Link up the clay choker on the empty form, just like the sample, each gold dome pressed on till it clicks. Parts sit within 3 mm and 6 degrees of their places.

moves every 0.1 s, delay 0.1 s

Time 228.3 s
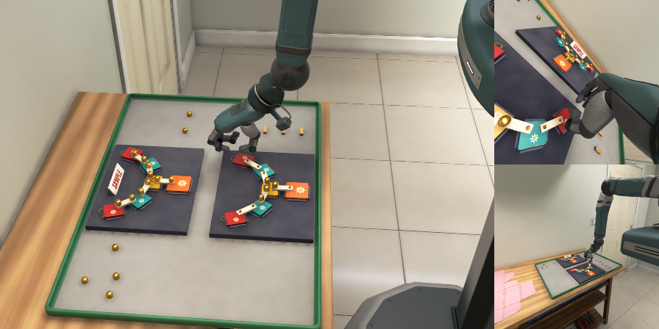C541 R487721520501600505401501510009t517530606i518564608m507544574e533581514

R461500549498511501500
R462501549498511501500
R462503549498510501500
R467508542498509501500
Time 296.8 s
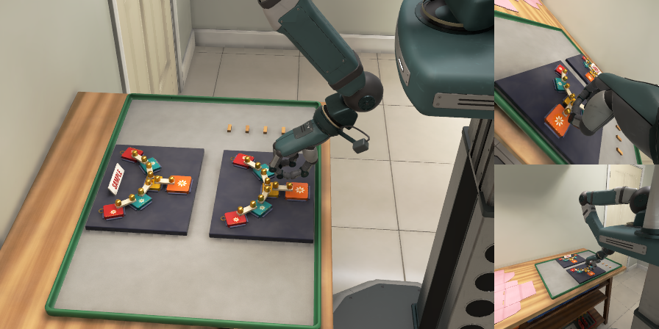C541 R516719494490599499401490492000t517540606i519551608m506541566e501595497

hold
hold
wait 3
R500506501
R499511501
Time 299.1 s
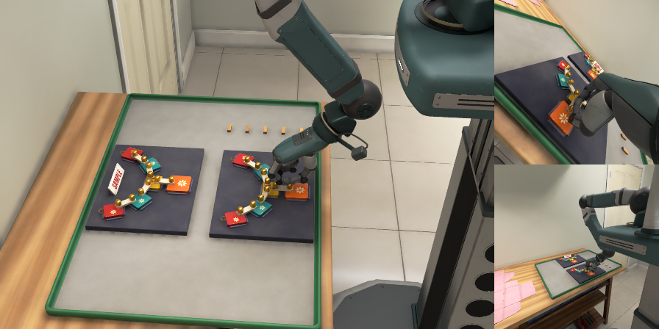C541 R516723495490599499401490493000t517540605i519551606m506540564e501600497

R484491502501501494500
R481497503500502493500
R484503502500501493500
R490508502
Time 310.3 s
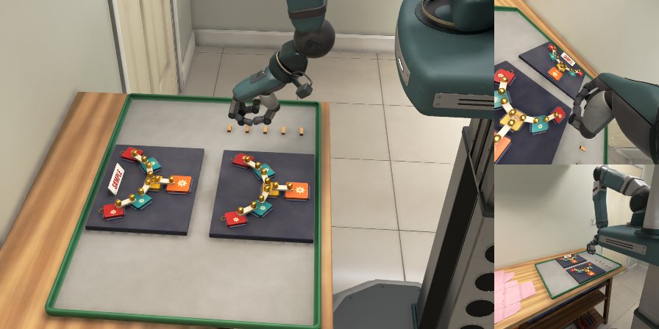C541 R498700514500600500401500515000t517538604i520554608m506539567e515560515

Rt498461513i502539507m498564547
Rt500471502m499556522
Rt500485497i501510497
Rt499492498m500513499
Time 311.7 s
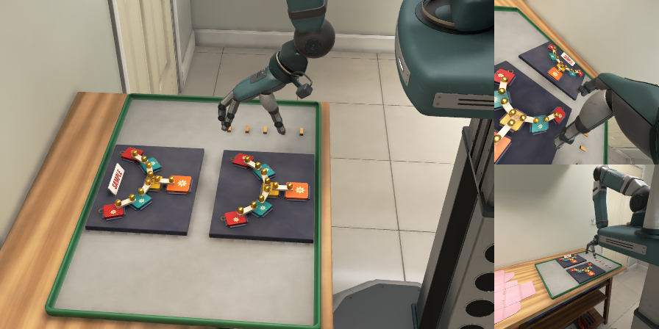C541 R498700514500600500401500515096t515488623i521603625m504607625e515560515

done
